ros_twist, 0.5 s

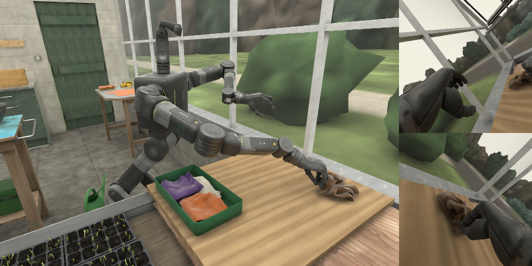R 722 -149 823, 30 4 -95, 95 10 30, 0, tips 14 40 125, 22 49 125, 5 50 125, -12 51 122, -28 53 110. L 501 148 1032, 70 -9 -71, -70 10 -71, 60, tips 15 -9 124, 21 -84 126, 4 -84 125, -13 -85 122, -27 -87 109. Base. Camera 506 -1083 1379, -27 89 -36, 96 27 -4

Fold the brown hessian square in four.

right_twist: {linear: {x: -0.016, y: -0.063, z: 0.001}, angular: {x: 0.00, y: 0.00, z: -0.09}}
right_gripper: {position: 0.000}
right_thumb: {thumb_x: 0.000, thumb_y: 0.000, thumb_z: 0.000}
right_index: {index_x: 0.000, index_y: 0.000, index_z: 0.000}
right_middle: {middle_x: 0.000, middle_y: 0.000, middle_z: 0.000}
right_ring: {ring_x: 0.000, ring_y: 0.000, ring_z: 0.000}
right_little: {little_x: 0.000, little_y: 0.000, little_z: 0.000}
left_twist: {linear: {x: 0.000, y: 0.000, z: 0.000}, angular: {x: 0.00, y: 0.00, z: 0.00}}
left_gripper: {position: 0.060}
left_thumb: {thumb_x: 0.000, thumb_y: 0.000, thumb_z: 0.000}
left_index: {index_x: 0.000, index_y: 0.000, index_z: 0.000}
left_middle: {middle_x: 0.000, middle_y: 0.000, middle_z: 0.000}
left_ring: {ring_x: 0.000, ring_y: 0.000, ring_z: 0.000}
left_little: {little_x: 0.000, little_y: 0.000, little_z: 0.000}
cmd_vel: {linear: {x: 0.000, y: 0.000}, angular: {z: 0.076}}
